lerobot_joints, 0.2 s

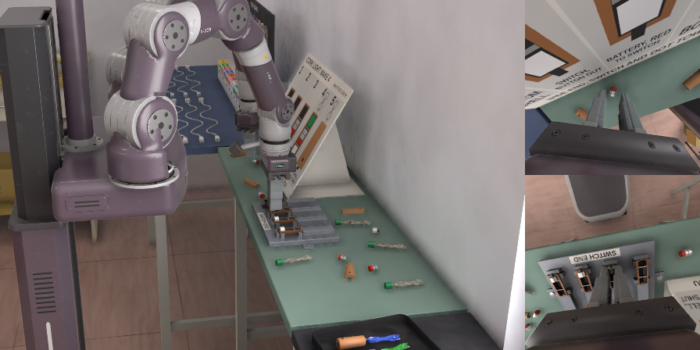R joints -37 17 57 78 0 29 37, 356 35 44, 0 0 -100, 0 100 0, 11. L joints 36 42 14 105 5 17 104, 374 414 33, 4 0 -100, -57 -82 -2, 26. Torso joints 701. Base. Camera 34 -1517 722, 17 92 -36, 98 -18 0
{"right_j1.pos": -37.0, "right_j2.pos": 16.8, "right_j3.pos": 56.6, "right_j4.pos": 77.7, "right_j5.pos": 0.0, "right_j6.pos": 28.7, "right_j7.pos": 36.8, "right_grip.pos": 12, "left_j1.pos": 36.5, "left_j2.pos": 41.8, "left_j3.pos": 14.3, "left_j4.pos": 104.9, "left_j5.pos": 5.0, "left_j6.pos": 17.3, "left_j7.pos": 103.7, "left_grip.pos": 27, "t1.pos": 700.8, "forward.pos": 0.0, "left.pos": 0.0, "turn_left.pos": 0.0}

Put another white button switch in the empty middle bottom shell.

{"right_j1.pos": -37.0, "right_j2.pos": 17.7, "right_j3.pos": 57.0, "right_j4.pos": 77.3, "right_j5.pos": 0.1, "right_j6.pos": 27.9, "right_j7.pos": 36.6, "right_grip.pos": 9, "left_j1.pos": 36.5, "left_j2.pos": 41.8, "left_j3.pos": 14.3, "left_j4.pos": 104.8, "left_j5.pos": 4.9, "left_j6.pos": 17.3, "left_j7.pos": 103.8, "left_grip.pos": 27, "t1.pos": 700.6, "forward.pos": -0.1, "left.pos": 0.0, "turn_left.pos": 0.0}
